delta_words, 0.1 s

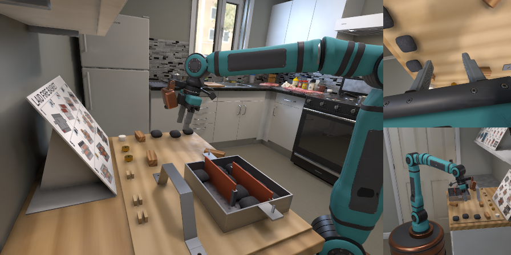R -17 240 755, -20 98 2, 40 10 -91, 57. Camera 355, 2 32 95, 100 -7 0

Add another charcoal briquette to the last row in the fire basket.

R left 26 down 12 away 86 tipnear 4 tipright 2
